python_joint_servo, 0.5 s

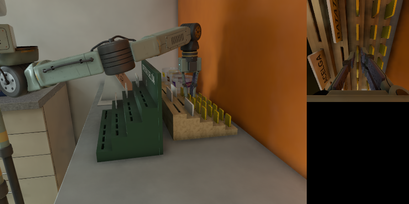R joints 48 101 -85 69 -82 99 -48, 833 -136 105, 0 0 -100, 94 -35 0, 16. Torso joints 620. Base. Camera 268 -890 359, 44 85 -30, 88 -47 -4
arm.servo_j([0.833, 1.761, -1.477, 1.196, -1.424, 1.720, -0.834])
arm.gripper.move(0.016)
torso.move(0.620)
base.move(0.000, 0.000, 0.000)

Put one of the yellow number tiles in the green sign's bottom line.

arm.servo_j([0.834, 1.758, -1.479, 1.199, -1.426, 1.717, -0.832])
arm.gripper.move(0.000)
